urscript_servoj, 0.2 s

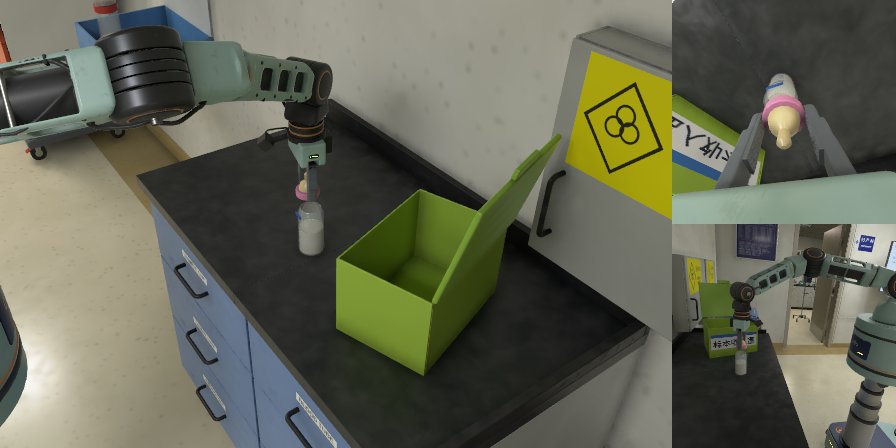R joints 27 79 57 66 116 -65 -135, 723 -11 132, 0 1 -100, 26 96 1, 44. Torso joints 260. Camera 159 -929 847, 46 66 -59, 83 -56 0
servoj([0.4745, 1.3797, 0.9909, 1.1509, 2.0229, -1.1415, -2.3555])
rq_move(116)
set_torso([0.260])

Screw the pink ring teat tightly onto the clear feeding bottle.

servoj([0.4831, 1.3872, 0.9956, 1.1453, 2.0068, -1.1396, -2.4398])
rq_move(147)
